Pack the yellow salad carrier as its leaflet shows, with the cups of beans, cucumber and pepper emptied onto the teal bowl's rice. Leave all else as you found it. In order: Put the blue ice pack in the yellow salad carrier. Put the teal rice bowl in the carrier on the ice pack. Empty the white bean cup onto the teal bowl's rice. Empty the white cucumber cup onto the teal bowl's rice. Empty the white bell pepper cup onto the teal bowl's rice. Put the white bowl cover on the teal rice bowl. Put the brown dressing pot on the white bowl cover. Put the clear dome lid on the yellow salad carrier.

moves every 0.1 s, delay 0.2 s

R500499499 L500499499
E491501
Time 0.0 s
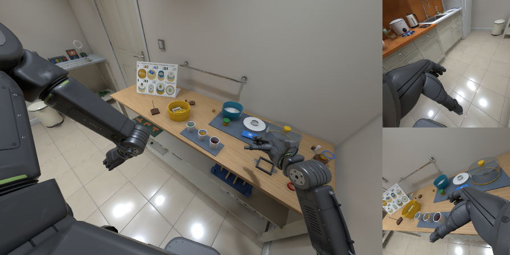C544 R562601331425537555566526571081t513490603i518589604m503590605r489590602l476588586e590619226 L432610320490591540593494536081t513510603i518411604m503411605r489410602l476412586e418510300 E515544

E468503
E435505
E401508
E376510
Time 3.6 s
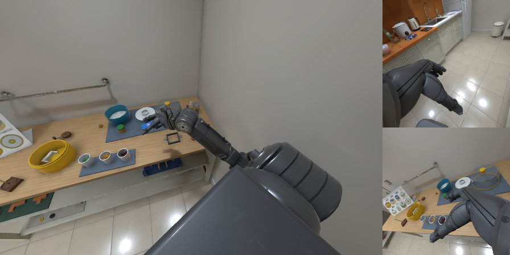C548 R452599338412537471480526595081t513489603i520589604m505590605r491534556l482533550e553617300 L385608226461591515524495597081t513510603i518411604m503411605r489410602l476412586e393508204 E460549

hold
R500502500502499499500t500504501i500493501m500496500
R497506502504497497500t500505501i500492501m500495500
R494514506508495494500m500495500
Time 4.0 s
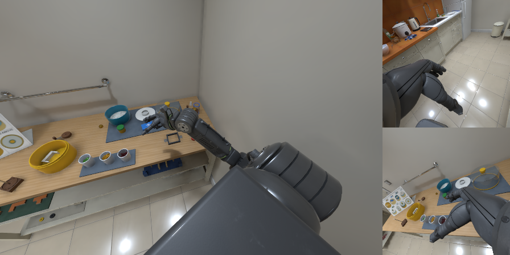C548 R452599338412537471480525595081t513490604i520587605m505589605r491534556l482533550e553617301 L385608226461591515524495597081t513510603i518411604m503411605r489410602l476412586e393508203 E460549

R490521509512492490500t500505500m500495500
R488529512516490487500t500506501i500498500m500498500
R485533514518488485500t500515502i500493501m500494500r500500498l500500498
R484536515519487484500t499500500i500501500m500499500r501500500l500499500
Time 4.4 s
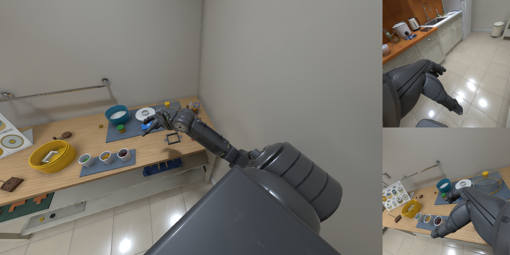C548 R448606341419550469474516595071t513497604i520580605m505583605r491534556l482533550e553615305 L385608226461591515524495597081t513510603i518411604m503411605r489410602l476412586e393508203 E460549

R484536514519487483500t500497499r500500501l500500501
R484537514519487482500r500500501
R484538514519488482500
R483539514519488482500
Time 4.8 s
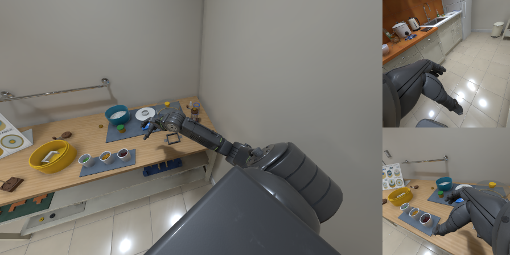C548 R443620347436572472460501592070t513499605i520581605m505581605r492534556l482533550e548611311 L385608226461591515524495597081t513510603i518411604m503411605r489410602l476412586e393508203 E460549

R483539513519488482500t500499500
R483540513519487482500
R483540513518487481500
R483541513518487481500
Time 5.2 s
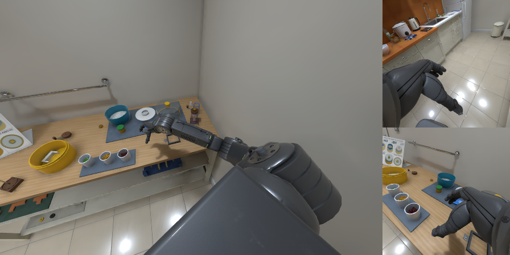C548 R438635352458589482446491583071t513497604i520581605m505581605r492534556l482533550e540609316 L385608226461591515524495597081t513510603i518411604m503411605r489410602l476412586e393508203 E460549

R483541513517488481500
R484538512516488483500
R486534510514490484500
R490525507510492488500
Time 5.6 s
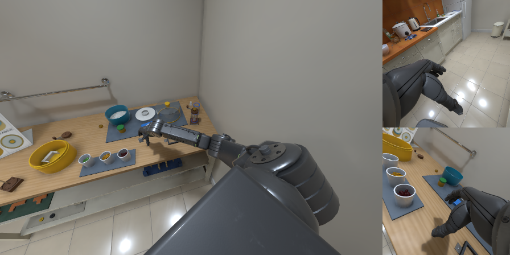C548 R432650358481598497431489572071t513497604i520581605m505581605r492534556l482533550e528606317 L385608226461591515524495597081t513510603i518411604m503411605r489410602l476412586e393508203 E460549

R494516504507495492500
R498508502
L502499499
hold
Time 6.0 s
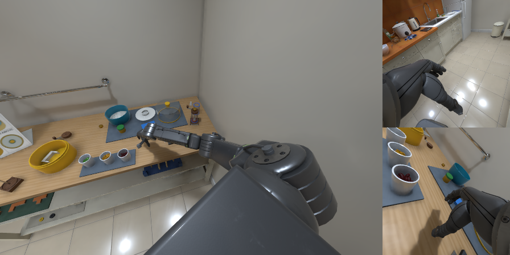C548 R430658360493600506424491565071t513497604i520581605m505581605r492534556l482533550e521605317 L385608226461591515524495597081t513510603i518411604m503411605r489410602l476412586e393508203 E460549

R501499499
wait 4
R502499499
hold
hold
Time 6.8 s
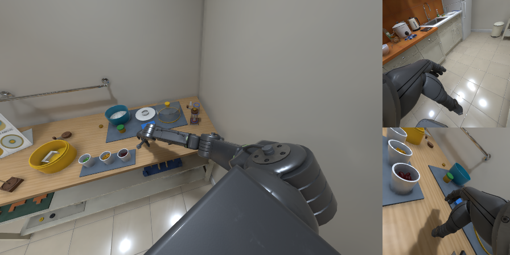C548 R429658360493600506424491565071t513497604i520581605m505581605r492534556l482533550e521605317 L385608226461591515524495597081t513510603i518411604m503411605r489410602l476412586e393508203 E460549

R501499499
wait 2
B502502498
B508507492
B518514483
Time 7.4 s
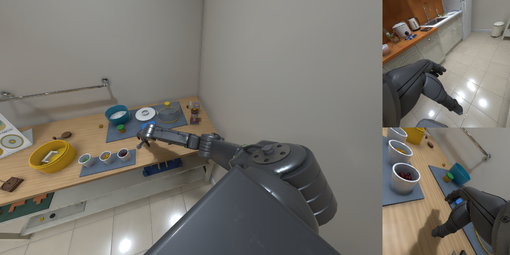C548 R429658360493600506424491565071t513497604i520581605m505581605r492534556l482533550e520605317 L385608226461591515524495597081t513510603i518411604m503411605r489410602l476412586e393508203 E460549

B528521473
B536528465
B542533459
B548537454
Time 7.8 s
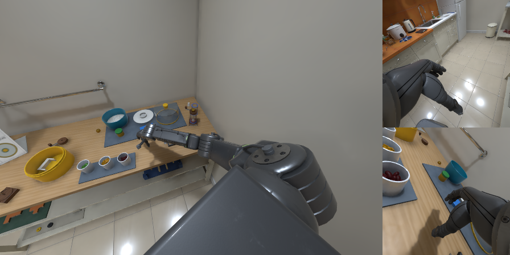C548 R429658360493600506425491565071t513497604i520581605m505581605r492534556l482533550e519605317 L385608226461591515524495597081t513510603i518411604m503411605r489410602l476412586e392508204 E460549

B552539451
B553540449
B552539450
B550538452
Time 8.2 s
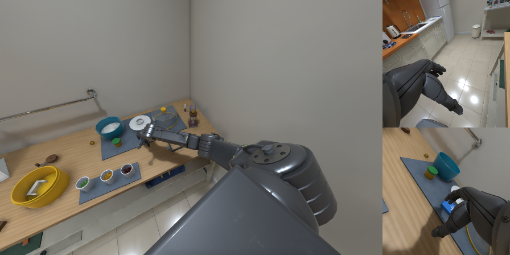C548 R429658360493600506424491565071t513497604i520581605m505581605r492534556l482533550e521605317 L385608226461591515524494597081t513510603i518411604m503411605r489410602l476412586e393508204 E460549

B547535456
B541531461
B533525468
B524519476
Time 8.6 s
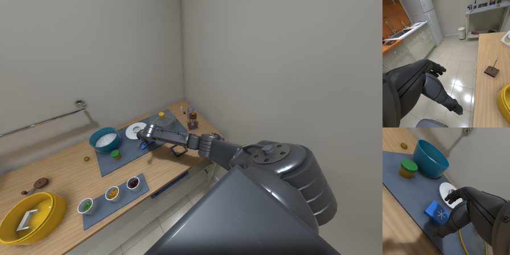C548 R430658360493600506424491565071t513497604i520581605m505581605r492534556l482533550e522605317 L386608226461591515524495597081t513510603i518411604m503411605r489410602l476412586e395508203 E460549

B514512485
B505505494
hold
hold
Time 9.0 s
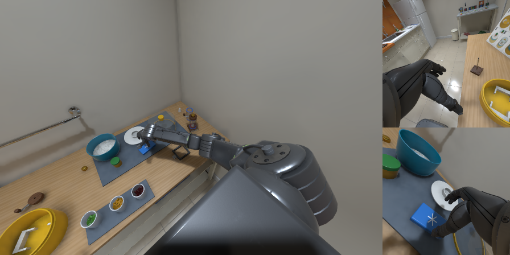C548 R431658360493600506425491565071t513497604i520581605m505581605r492534556l482533550e523605317 L386608225461591515524495597081t513510603i518411604m503411605r489410602l476412586e395508203 E460549

hold
hold
hold
hold
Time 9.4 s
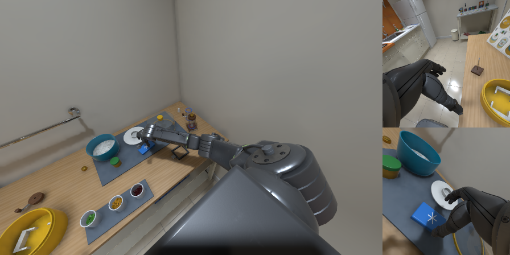C548 R429658360493600506424491565071t513497604i520581605m505581605r492534556l482533550e520605317 L385608226461591515524495597081t513510603i518411604m503411605r489410602l476412586e393508203 E460549

hold
hold
hold
hold
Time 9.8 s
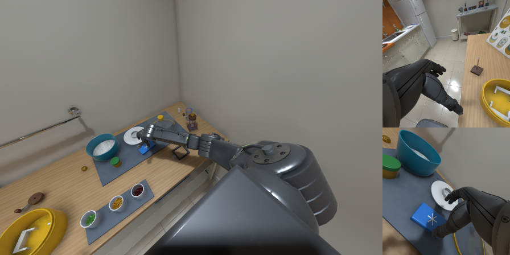C548 R430658360493600506424491565071t513497604i520581605m505581605r492534556l482533550e521605317 L385608226461591515524495597081t513510603i518411604m503411605r489410602l476412586e393508203 E460549

hold
R500502500499500499500
R500504500498500498500
R499508500497500497500
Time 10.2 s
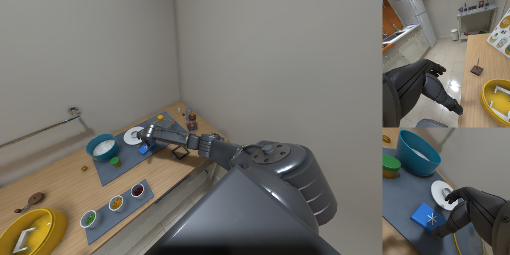C548 R430658360493600506424491565071t513497604i520581605m505581605r492534556l482533550e521605317 L385608226461591515524495597081t513510603i518411604m503411605r489410602l476412586e393508203 E460549

R498510500496500496500
R497510500497500496500
R498508501497500496500
hold
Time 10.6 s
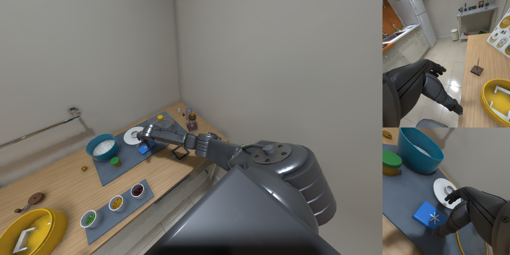C548 R429662360498600501424497565071t513497604i520581605m505581605r492534556l482533550e516604317 L385608226461591515524495597081t513510603i518411604m503411605r489410602l476412586e393508203 E460549

hold
hold
hold
hold
R502503500
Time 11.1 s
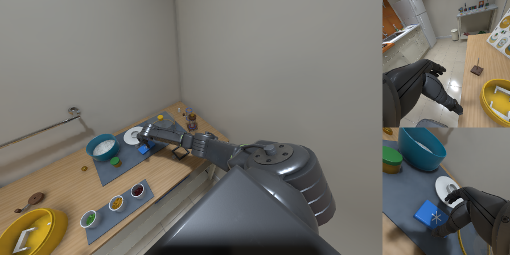C548 R428663360500600500424500565071t513497604i520581605m505581605r492534556l482533550e514603317 L385608226461591515524495597081t513510603i518411604m503411605r489410602l476412586e393508203 E460549

R502507501t500503500i500497500m500497500
R502515501t500506500i500495500m500495500
R502520501m500495500
R502522500500499500500t500505500i500495500m500495500
R502519500t500505500i500495500m500495500
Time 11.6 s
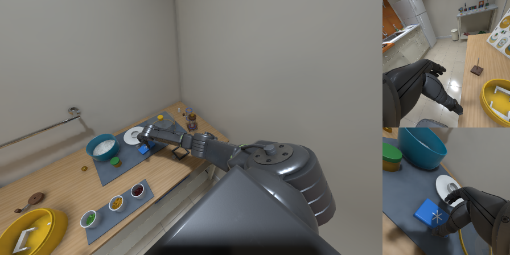C548 R429667361500600500424500565063t513501604i520577605m505578605r492534556l482533550e512603315 L385608226461591515524495597081t513510603i518411604m503411605r489410602l476412586e393508203 E460549

R501513499t500505500i500495500m500495500
R502508499t500505500i500495500m500495500
Rt500499500i500495500m500495500
Rt500509500i500496500l500500499
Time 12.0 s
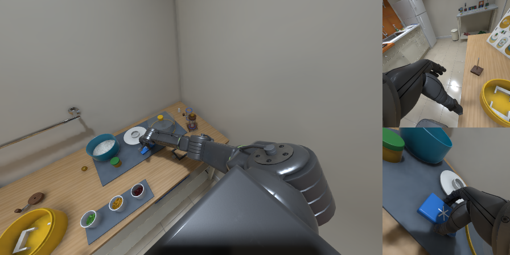C548 R429673361500600500424500565053t513506604i520572605m505572605r492534556l482533550e510603314 L385608226461591515524495597081t513510603i518411604m503411605r489410602l476412586e393508203 E460549

Rt502529495i499488499m500488497r500500498l500500498
Rt504545486i499479496m499480494l501500498
R501500500t505548482i498476495m499477493r500500497l501500498
R501500500t505548481i498473494m499475492l501500498
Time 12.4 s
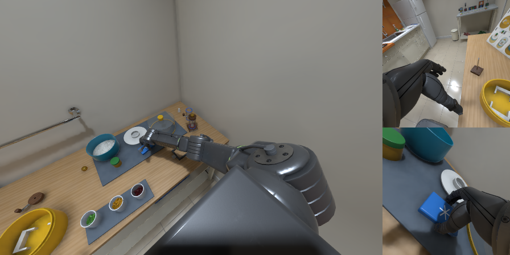C548 R429674361500600500424500565049t513509604i520570605m505570605r492534554l482533549e509603314 L385608226461591515524495597081t513510603i518411604m503411605r489410602l476412586e393508203 E460549

Rr500500498
Rr500500498l500500498
R501498500r500500498
R501496500
R502489500501501501500r500500498l500501498
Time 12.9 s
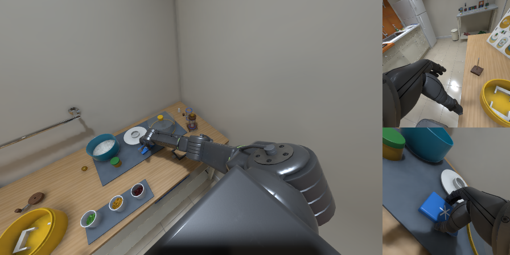C548 R429674361500600500424500564048t513509605i520570605m505570605r492533551l482533546e509603314 L385608226461591515524495597081t513510603i518411604m503411605r489410602l476412586e393508203 E460549

R503481500
R506471501502502502500
R509463503502503502500r500501498l500501499
R513456505503504503500
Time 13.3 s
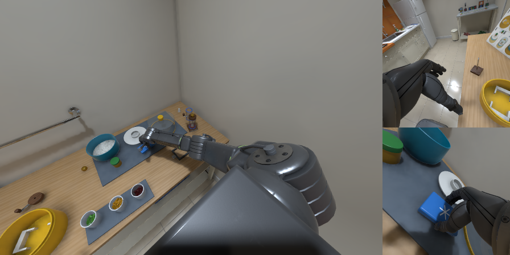C548 R430668361499600501424499565048t513509605i520570605m505570605r492533549l482534544e514604315 L385608226461591515524495597081t513510603i518411604m503411605r489410602l476412586e394508203 E460549

R516452507503506504500
R521453509504508505500e532497512
R527458512505510506500r499501499l500500499
R533466515506513507500
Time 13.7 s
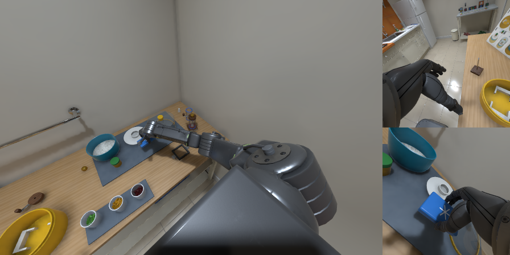C548 R434652364495600505429493570048t513509605i520570605m505570605r492534548l482535543e524604319 L385608226461591515524495597081t513510603i518411604m503411605r489410602l476412586e393508203 E460549

R538474518505515507500
R543484521504517506500
R546491523503518504500
R547495523502519503500
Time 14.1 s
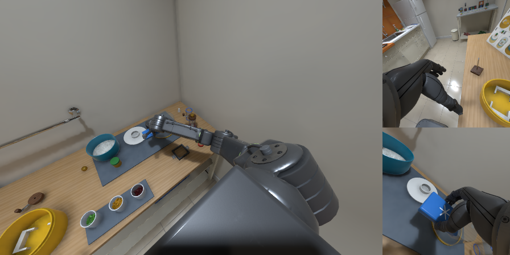C548 R448642371488598514446482582048t513509605i520570605m505570605r491535547l482535543e536605320 L385608226461591515524495597081t513510603i518411604m503411605r489410602l476412586e393508203 E460549

R544497522500518502500
R537498519499515501500
R530498516498512499500
R521498511498509499500
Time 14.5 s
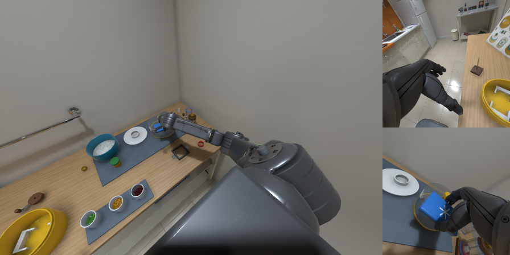C548 R462641378488598516463480591048t513509605i520570605m505570605r491535547l482535543e545605319 L385608226461591515524495597081t513510603i518411604m503411605r489410602l476412586e393508203 E460549

R514498506
R507499502499503500500
R503499500
hold
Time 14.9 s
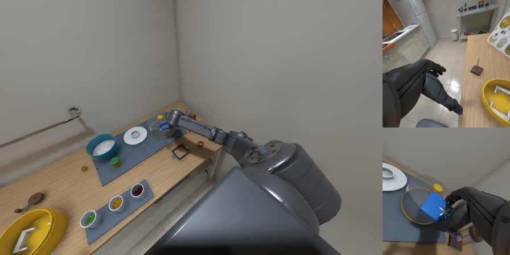C548 R467641382490598515470483594048t513509605i520570605m505570605r491535547l482535543e547605319 L385608226461591515524495597081t513510603i518411604m503411605r489410602l476412586e393508203 E460549

hold
hold
B500503500
B499508500
B498514500
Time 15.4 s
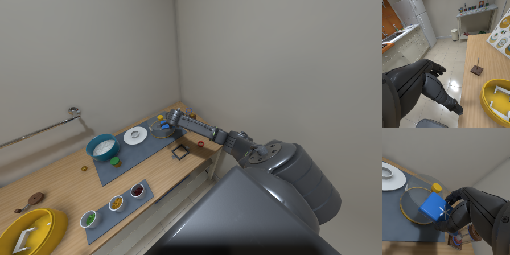C548 R467641382490598515470483594048t513509605i520570605m505570605r491535547l482535543e547605319 L385608226461591515524495597081t513510603i518411604m503411605r489410602l476412586e393508203 E460549

Rt504548480r500501500 B498520500
B498526500
B497532500
B496537500
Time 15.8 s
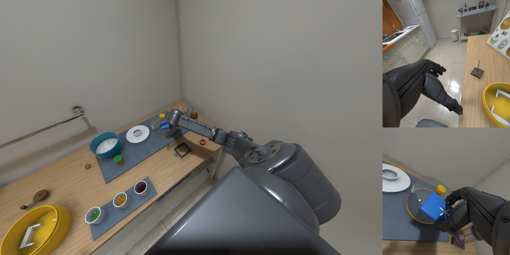C548 R467641381490598515470483594048t512509605i520570605m505570605r491536547l482535543e548605320 L385608225461591515524495597081t513510603i518411604m503411605r489410602l476412586e394508204 E460549

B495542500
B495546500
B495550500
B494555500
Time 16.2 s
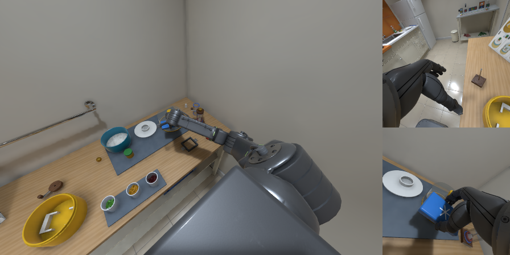C548 R467641381490598515470483594048t512509605i520570605m505570605r491536547l482535543e549605321 L385608226461591515524495597081t513510603i518411604m503411605r489410602l476412586e395508204 E460549

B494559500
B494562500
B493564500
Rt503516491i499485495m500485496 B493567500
